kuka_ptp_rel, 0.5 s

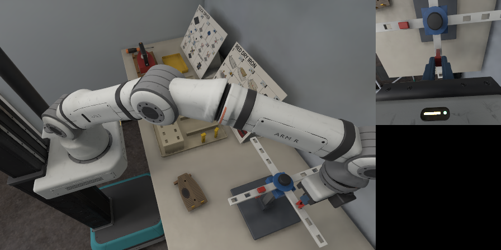R joints 38 56 43 0 82 -129, 628 -446 293, 0 1 -100, 100 1 0, 13. Torso joints 569. Base. Camera 305 -519 811, 16 60 -78, 95 -31 -4

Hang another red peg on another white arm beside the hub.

PTP_REL {A1 0.00, A2 1.17, A3 5.25, A4 0.01, A5 -6.43, A6 -0.04}
GRIP(0.0)
